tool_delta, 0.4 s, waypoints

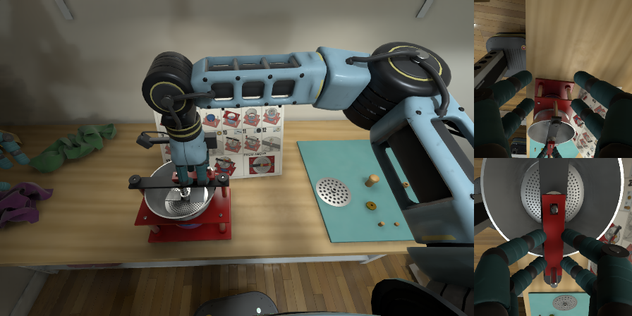R -90 351 253, 0 100 2, -5 -2 100, 15, tips 18 -14 130, 19 16 130, -19 16 130, -19 -15 130. L -443 285 205, 18 98 3, -16 0 99, 45, tips 18 30 131, 19 -31 131, -19 -30 131, -19 30 131. Base. Camera 1411, 0 76 65, 100 0 0

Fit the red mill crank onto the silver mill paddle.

R499500506500500500485t500527486i500456467m500458468r500540471 L500500500t501501500i500500500m500500500r500500500 B500500500
